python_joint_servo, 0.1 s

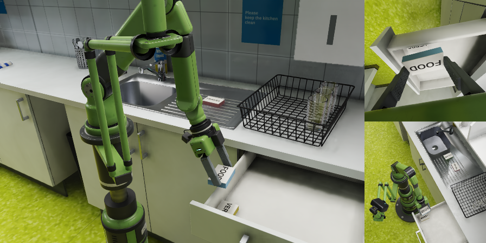R joints 46 39 136 17 -22 2, 250 -281 837, 24 -34 -91, 81 59 -1, 82. Camera -183 -927 1408, 39 80 -45, 89 -46 -6
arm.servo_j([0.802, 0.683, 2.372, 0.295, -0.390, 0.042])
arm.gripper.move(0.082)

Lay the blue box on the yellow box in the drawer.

arm.servo_j([0.865, 0.769, 2.279, 0.304, -0.374, 0.041])
arm.gripper.move(0.075)
